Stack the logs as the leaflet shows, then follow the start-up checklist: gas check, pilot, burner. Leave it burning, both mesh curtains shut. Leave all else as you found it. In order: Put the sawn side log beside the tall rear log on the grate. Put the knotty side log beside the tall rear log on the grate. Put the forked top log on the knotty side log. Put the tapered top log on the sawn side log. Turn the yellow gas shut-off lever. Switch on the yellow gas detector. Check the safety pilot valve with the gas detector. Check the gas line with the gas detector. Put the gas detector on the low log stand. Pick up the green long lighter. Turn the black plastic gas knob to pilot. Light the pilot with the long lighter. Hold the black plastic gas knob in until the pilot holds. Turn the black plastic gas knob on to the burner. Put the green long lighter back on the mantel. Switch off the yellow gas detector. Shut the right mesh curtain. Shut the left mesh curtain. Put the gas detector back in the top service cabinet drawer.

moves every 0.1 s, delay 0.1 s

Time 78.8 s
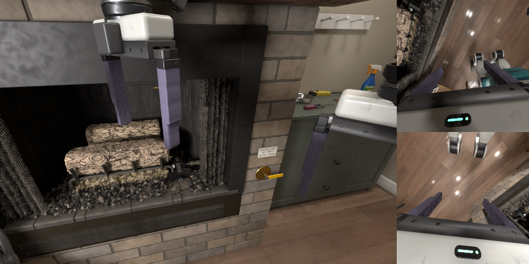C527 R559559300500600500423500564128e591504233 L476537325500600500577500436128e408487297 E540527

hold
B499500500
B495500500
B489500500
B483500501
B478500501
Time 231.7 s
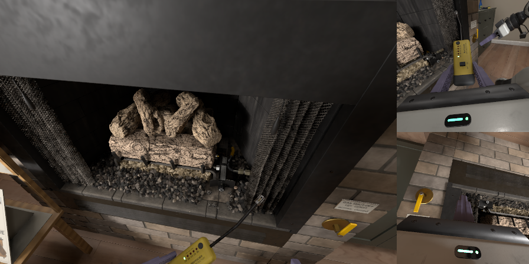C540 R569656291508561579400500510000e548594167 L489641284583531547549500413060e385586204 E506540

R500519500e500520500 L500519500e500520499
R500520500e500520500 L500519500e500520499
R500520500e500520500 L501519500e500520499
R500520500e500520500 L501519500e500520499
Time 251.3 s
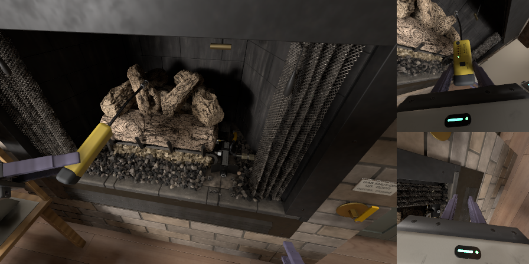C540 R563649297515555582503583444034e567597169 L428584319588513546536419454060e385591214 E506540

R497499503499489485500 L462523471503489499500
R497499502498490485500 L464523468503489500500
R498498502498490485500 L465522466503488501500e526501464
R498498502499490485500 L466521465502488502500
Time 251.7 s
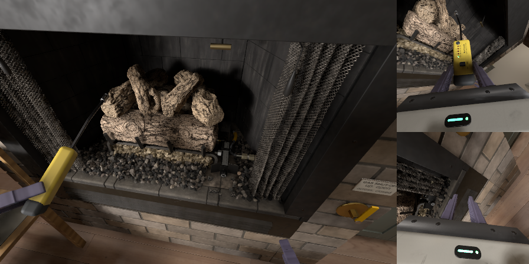C540 R562649298515554583527578444034e571598171 L413592308580510560543421456060e393594202 E506540

R498499502499490485500 L467519463502488504500
R497498503498489485500 L468519462502488505500
R497498503498489485500 L468517461502487505500
R498498502499490485500 L468515460501487506500
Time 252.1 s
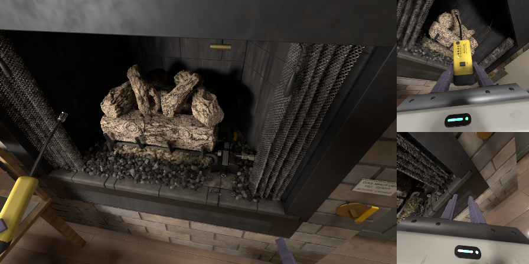C540 R561648299514552584553568449034e578598173 L397601293566513574556426463060e404593188 E506540

R497498502499490485500 L467514459500487507500
R497498502498490485500 L467513459500486508500
R497499503498490485500e512501507 L466513460499486509500e520492482
R498498503499490485500 L464512461498486510500e516491485
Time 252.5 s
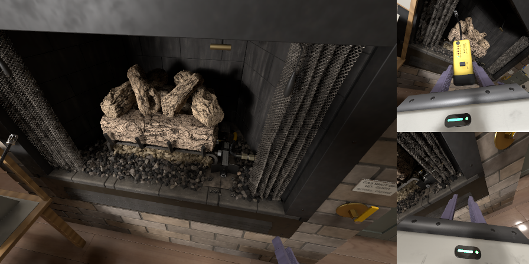C540 R560647300513551585575551458034e584599176 L381607275547519586571434476060e415590179 E506540

R497499502499490485500 L461511464497486511500e513493489
R498498502498489485500 L460511468496485510500e510495492
R497498502498489485500 L458514471495485509500
R497498503498490485500 L456516474494486509500e503505503
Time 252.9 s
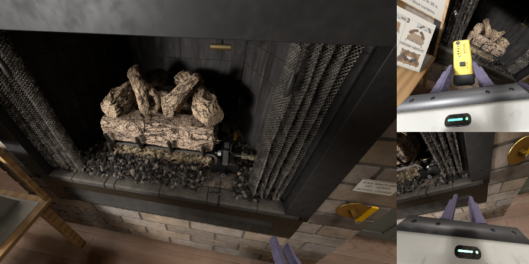C540 R559647301511550586590531470034e590599180 L364611259523528593584446496060e420587173 E506540

R497499503499490486500 L455520478493486509500e500508507
R498499502499490486500 L455524481491486508500e496505506
R498499502499492488500 L455529483489486507500e492502504
R498499501499494491500 L456533485488487506500e490501504
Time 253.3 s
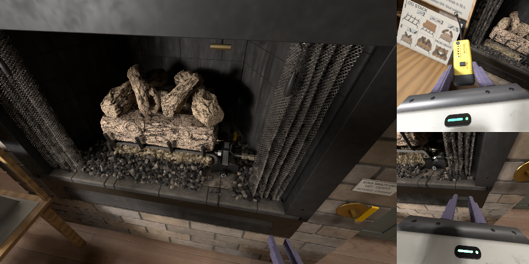C540 R558646302509550586598509484034e595598184 L345620248499541591589458520060e420588175 E506540

R499499501499496495500 L459537487488488505500e489501506
L461539488486488505500
L464541488485489505500
R500501499500500500500 L467542488485491505500
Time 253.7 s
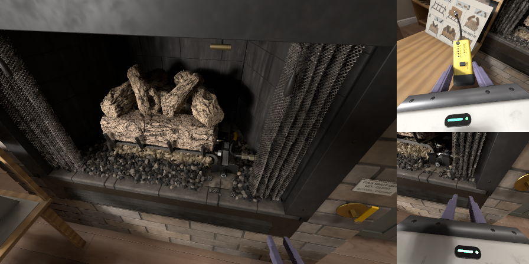C540 R557645303508550586600500491034e597598186 L326636242478556580586472543060e415589177 E506540

L470541488484492505500
L474540488483493506500
L481539491487495505500
L487537494492497503500
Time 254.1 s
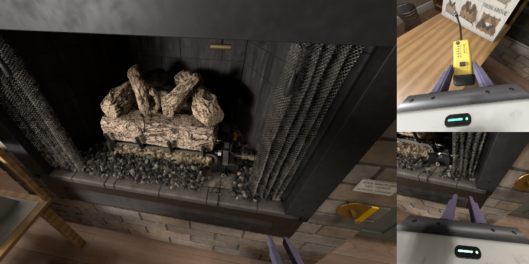C540 R557646303508550586600500491034e597598186 L313655236465571560581491558060e409590181 E506540

L494533497495498502500
L498527500
L500520500
L500512500
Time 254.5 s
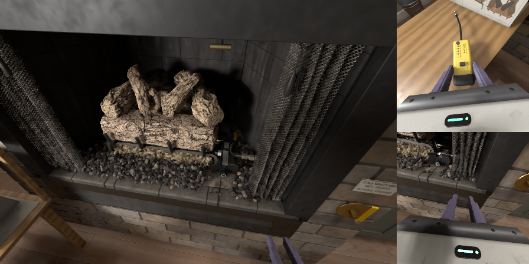C540 R557646302508550586600500491034e597598186 L309669234460575553579499561060e406594188 E506540

L501506500
hold
hold
L500499500
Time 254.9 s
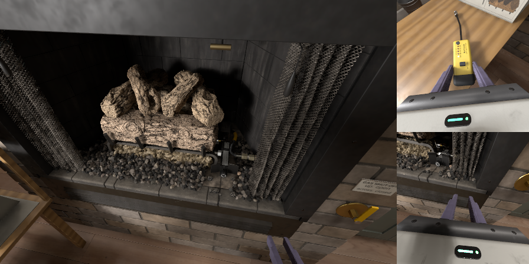C540 R557646303508550586600500491034e597598186 L309673234460575553579499561060e405595190 E506540

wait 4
R499500500 L499500500
hold
hold
hold
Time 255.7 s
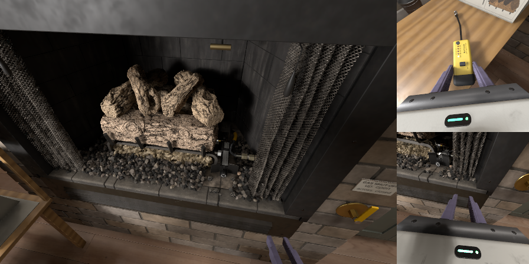C540 R557646303508550586600500491034e597598186 L309673234460575553579498561060e405595190 E506540

L500500500500500500532
hold
hold
hold
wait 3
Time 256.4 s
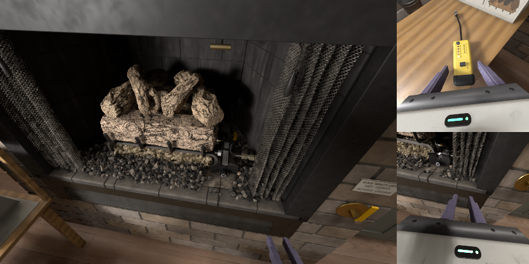C540 R557646303508550586600500491034e597598186 L309673234460575553579498561092e405595190 E506540

hold
L501497499
L502485497
L504472496
L506461496500501500500
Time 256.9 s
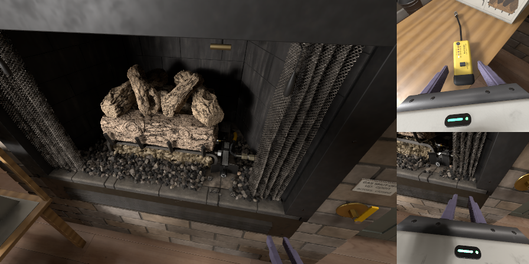C540 R557646303508550586600500491034e597598186 L309670234460575553579498561092e406594188 E506540

L509457502499502502500
L517464519496506506500
L524474534494510510500
L527479540493512511500
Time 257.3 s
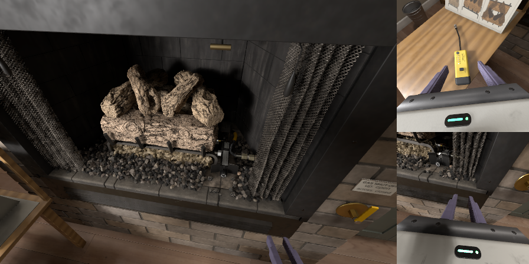C540 R557646303508550586600500491034e597598186 L314654236459575552581504558092e411588178 E506540

L529481541494513511500
L529483542495514511500
L528483541496515511500
L528483539496515511500
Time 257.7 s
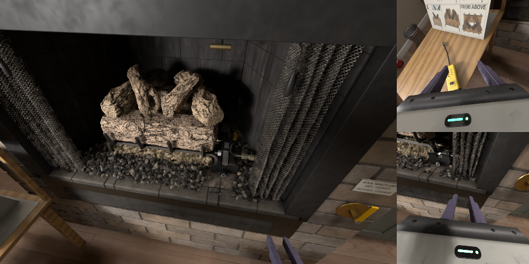C540 R557646303508550586600500491034e597598186 L326645254456573553588524540092e417588175 E506540

L528484537497515511500
L528484537497515510500
L528484536498516509500
L528485535498516509500
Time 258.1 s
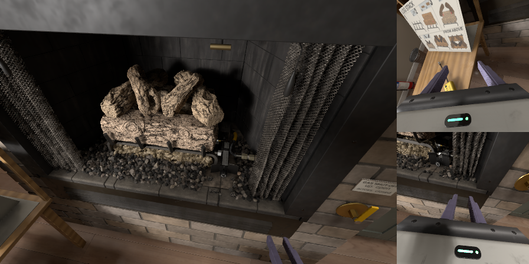C540 R557646303508550586600500491034e597598186 L340637273457568559589542515092e418588176 E506540

L528486534499516510500
L528486533499516510500
L528486532499516509500
L528487531500516509500e490499504
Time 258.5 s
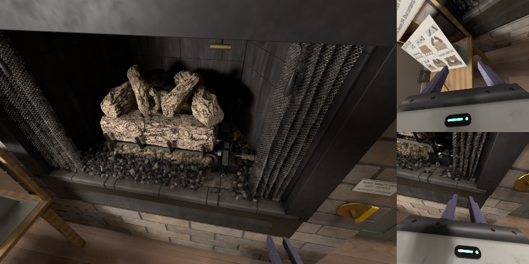C540 R557646303508550586600500491034e597598186 L351631285462564566584554496092e416588176 E506540

L528488529500517509500e490499505
L529488529500517509500e487498505
L529489528500516509500e484497506
L529489527500516509500
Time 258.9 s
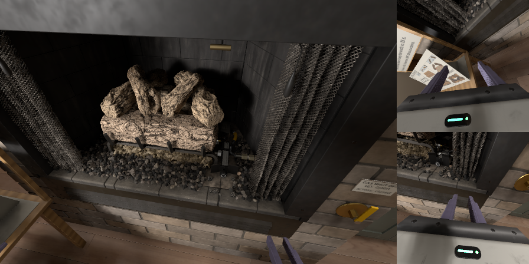C540 R557646303508550586600500491034e597598186 L363626299471560574572565475092e411588179 E506540

L529490526500516509500
L530491526501516509500
L531491525501516510500
L531492523501516510500
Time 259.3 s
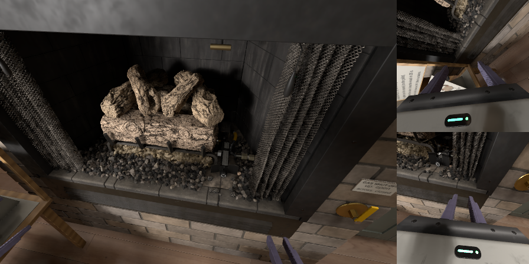C540 R557646303508550586600500491034e597598186 L376621311481556580554574460092e403587183 E506540

L531493523501516509500
L532494523501517509500
L532494522500517509500
L532495520500516509500e480498521
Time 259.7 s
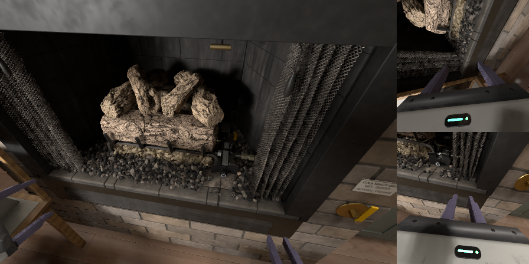C540 R557646303508550586600500491034e597598186 L390618321494553584531581451092e394586189 E506540

L533496519501516509500
L534497519501516509500
L535498519501516509500
L536499518501516509500
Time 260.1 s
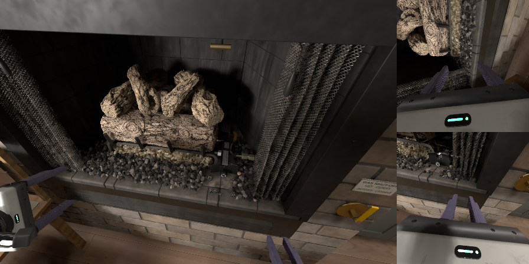C540 R557646303508550586600500491034e597598186 L407616331508553584503585447092e383584202 E506540

L536500516501516509500
L537501516501516509500
L539502515501517509500e486495536
L539503514501517509500e490496537
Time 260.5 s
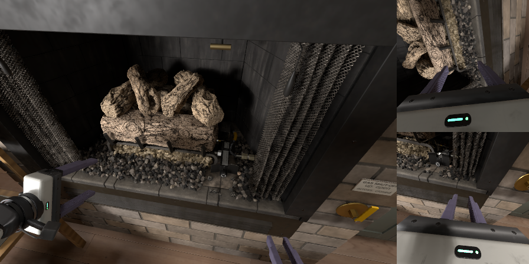C540 R557646303508550586600500491034e597598186 L421616337519553582481584450092e378583213 E506540

L540504513501516509500
L541505513501516509500
L542506512500517508500
L544508511500517508500e507507538
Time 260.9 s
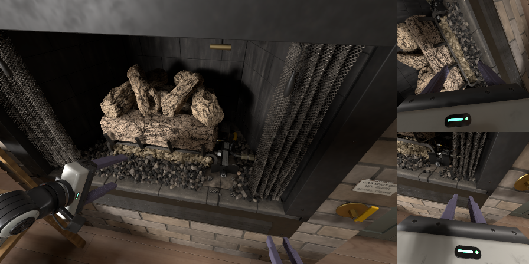C540 R557646303508550586600500491034e597598186 L439618344531556577457580459092e375582230 E506540

L545509510501517508500e514513535
L546511508500517507500e518514534
L544511507500515507500e519513532
L536509506500512505500e517510526
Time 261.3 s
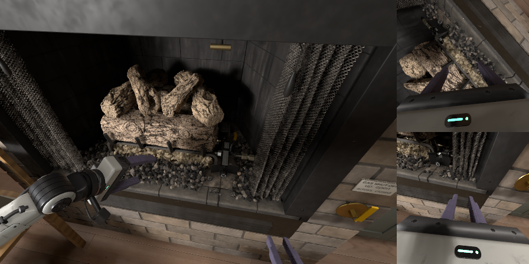C540 R557646303508550586600500490034e597598186 L458623348542561568438574472092e380587246 E506540

L524506504500509503500
L511503501
hold
L500500499500500500500
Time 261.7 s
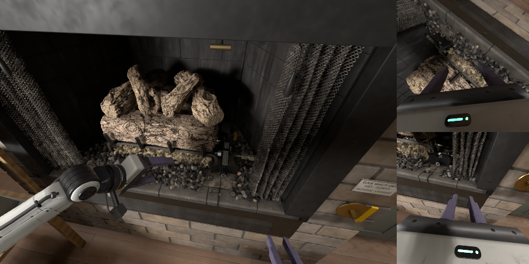C540 R557646303508550586600500490034e597598186 L469625350547563562431570481092e386590254 E506540

hold
R500499500 L500499500
R500496500 L500496501
R500491500e499492499 L500491501e500492500
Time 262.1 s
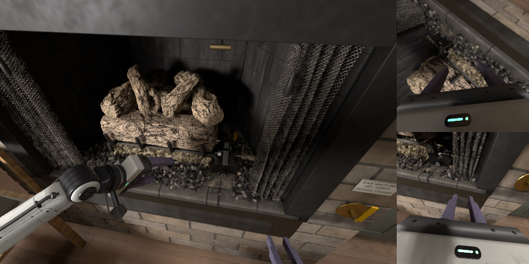C540 R557646303508550586600500491034e597598186 L469625350547563562431570481092e386590254 E506540

R500486500e498484499 L500486500e500484499
R500482500e499480500 L500481500e500480499
R500478500e501479501 L500478500e500479500
R500474500e502478500 L500474500e499478501
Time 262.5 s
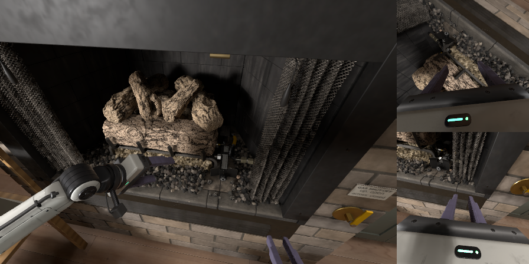C540 R557645303508550586600500491034e597599186 L469625350547563562431570481092e386591254 E506540

R500475500e501479500 L500475500e499478501
R500479500e500480500 L500478500e499479500
R500480500e500480500 L500480500e500480500
R500481500e500480500 L500481500e500480500
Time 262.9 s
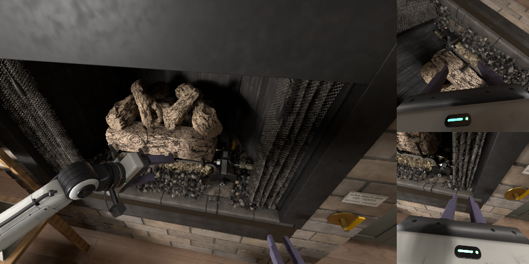C540 R557644303508550586600500491034e597599186 L469623350547563562431570481092e385590255 E506540

R500480500e500480500 L500480500e500480500
R500481500e499480500 L500481500e500480500
R500480500e499480500 L500480500e500480500
R500480500e500480500 L500480500e500480500
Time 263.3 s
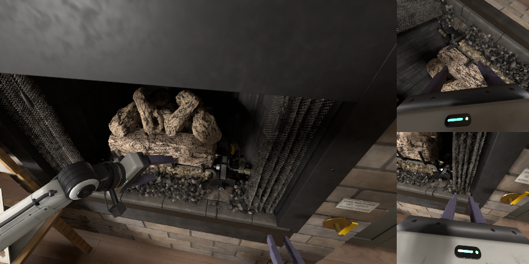C540 R557644303508550586600500491034e597599186 L469624350547563562431570481092e385590255 E506540

R500481500e500480500 L500481500e500481500
R500481500e500480500 L500481500e500481500
R500481500e500480500 L500481500e500481500
R500480500e500480500 L500480500e500480500
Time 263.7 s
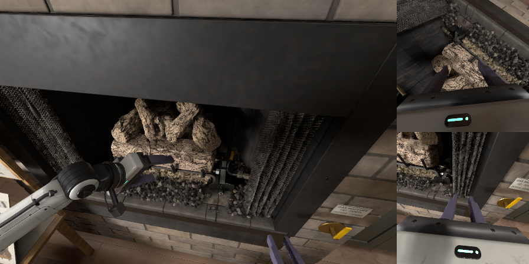C540 R557644303508550586600500491034e597599186 L469624350547563562431570481092e385590255 E506540

R500480500e500480500 L500480500e500480500
R500480500e500480500 L500480500e500480500
R500481500e499480500 L500481500e500480500
R500482500e499480500 L500482500e501480499
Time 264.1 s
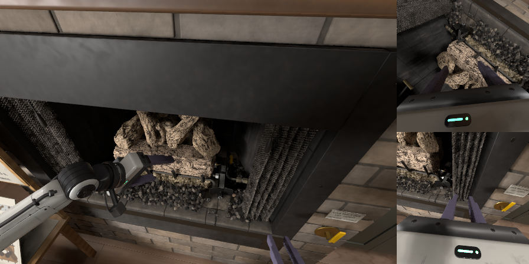C540 R557644303508550586600500491034e597598186 L469624350547563562431570481092e385589255 E506540

R500485500e498480500 L500486500e501481498
R500491500e498487500 L500491500e501488499
R500497500e499495500 Le500496500
hold
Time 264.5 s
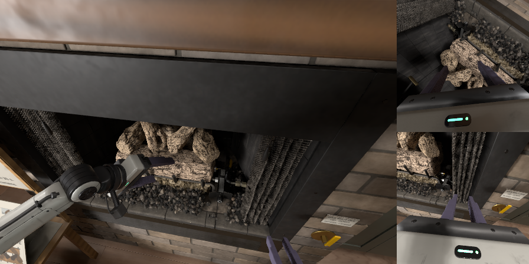C540 R557646303508550586600500490034e597598186 L469626350547563562431570481092e386590254 E506540

L500499500
hold
hold
B499500501
B494500508
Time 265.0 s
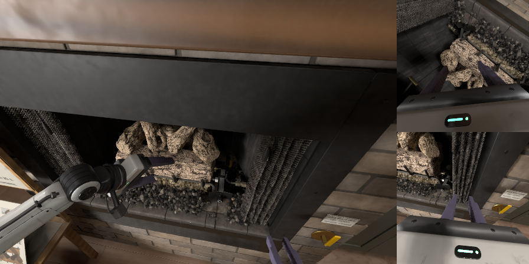C540 R557646303508550586600500491034e597598186 L469625350547563562431570481092e386590254 E506540

B485500521
B474499536
R499498499 L499499498 B465498549
R499499500 L499499498 B457498559
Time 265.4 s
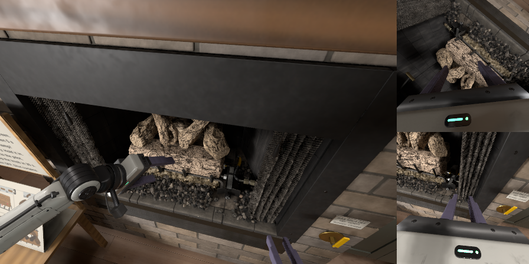C540 R557646302508550586600500491034e597598186 L469625350547563562431570481092e387590258 E506540

L499499499 B453498566
B450497570
B450496570
B453497567
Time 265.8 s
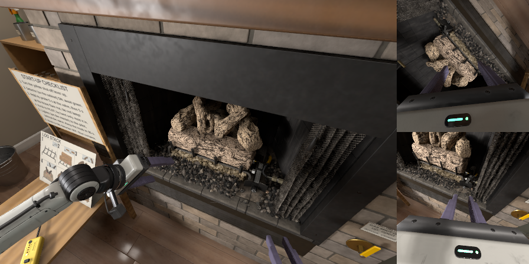C540 R557646303508550586600500490034e596598186 L469625350547563562431570481092e387590260 E506540

B459498560
B465498550
B474498537
R501500500 L501500501 B484499523
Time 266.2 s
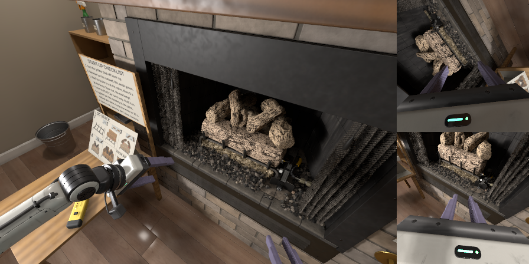C540 R557646303508550586600500490034e596598187 L469625350547563562431570481092e386590257 E506540

L501501502 B494500507
R501501500 L502501502 B495500493
B488501480
R500499499 B477501467
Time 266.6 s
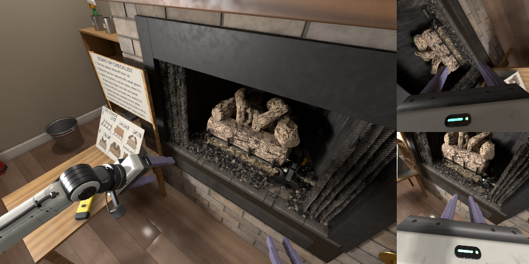C541 R557646302508550586600500490034e597598187 L470625350547563562431570481092e385590253 E506540

R500498498 L500499498 B468501456
B461502446
B456503437
L500499500 B452503431
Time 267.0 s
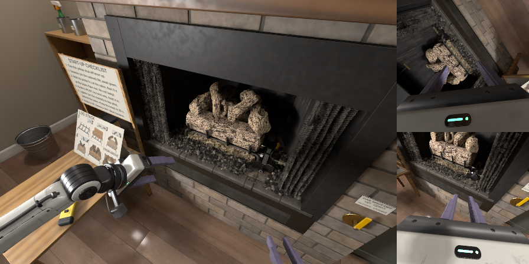C540 R557646302508550586600500491034e597598186 L470625350547563562431570481092e386590254 E506540

R500500500500501500500 B449503427
R501500500 B448503426
L500500499 B448504426
B450504429
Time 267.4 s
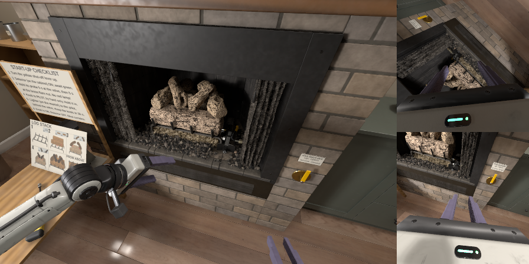C540 R557646302509550586599500490034e598598192 L470625350547563562431570481092e385590254 E506540

B454503434
B459502441
B466502450
B473501461
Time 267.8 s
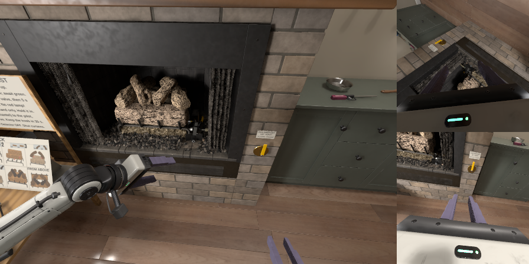C540 R557646302509550586599500490034e597598190 L470625350547563562431570481092e385590254 E506540

R499501501 L499501501 B481500473
R499501501 L499501501 B490500486
R499500501 L498501500 B500500493
L498501501 B510500488
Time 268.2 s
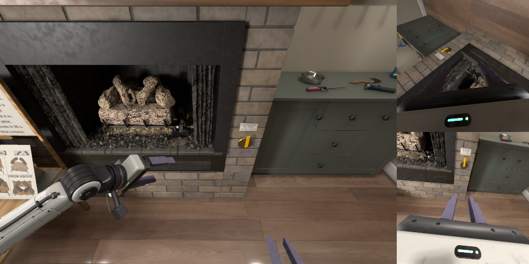C540 R557646303509550586599500490034e597598187 L470625350547563562431570481092e386590255 E506540

B519500475
B528499461
L501500501 B536498449
R501501500 L502501501 B543498440
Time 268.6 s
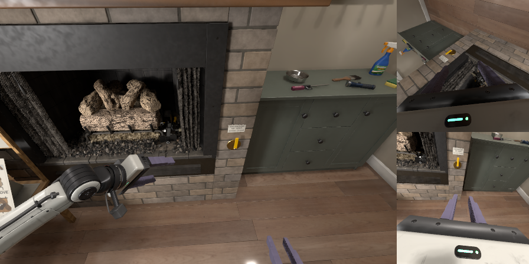C540 R557645303509550586599500490034e597598186 L469625350547563562431570481092e385590250 E506540

B548497433
B551496429
B552496426
R501500500 B551497427
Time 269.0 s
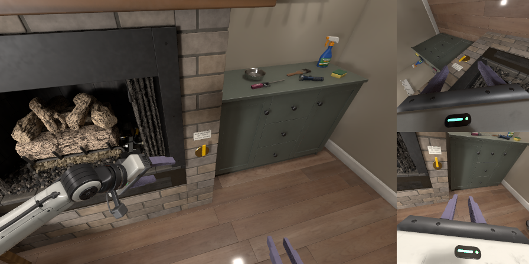C540 R557646302509550586599500490034e597598186 L470625350547563562431570481092e386590254 E506540

B549497430
B546497436
B540497443
R500500500 B533498453
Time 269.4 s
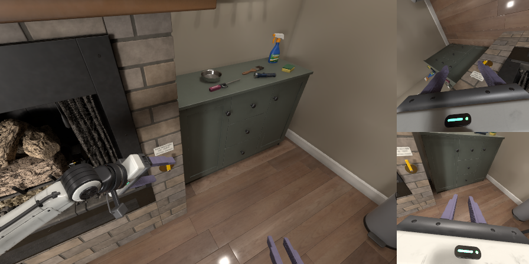C540 R557646302509550586599500490034e597598185 L470625350547563562431570481092e385590250 E506540

B524499465
L499499499 B515500479
R499500500 B506500492
L498499498
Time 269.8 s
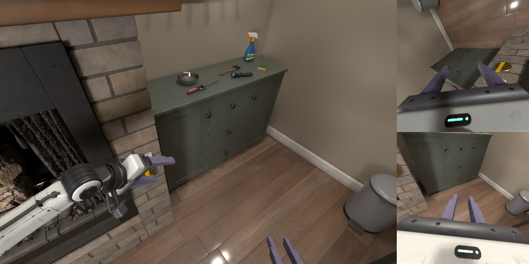C540 R557646302509550586599500490034e597598186 L470625350547563562431570481092e386590254 E506540

R499499500 L499499499
hold
R500500500500499500500
hold
